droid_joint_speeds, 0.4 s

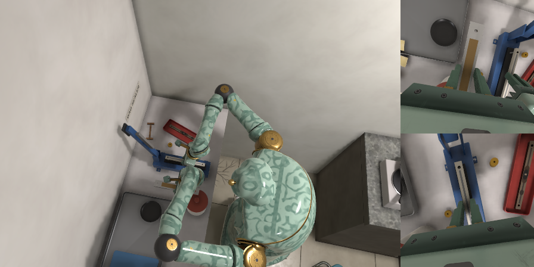R joints 112 44 -98 131 -143 99 56, 494 -151 93, 36 1 -93, 5 -100 1, 15. L joints 130 13 -102 115 -122 96 77, 482 6 156, 35 2 -94, 6 -100 0, 31. Torso joints 160. Base. Camera 313 366 1494, 9 -44 -90, -97 -25 2

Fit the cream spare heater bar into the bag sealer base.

[-0.05, 0.00, -0.03, -0.01, -0.06, -0.03, 0.02, 1.00, 0.00, 0.00, 0.00, 0.00, 0.00, 0.00, 0.00, 1.00, 0.000, 0.000, 0.000, 0.000]
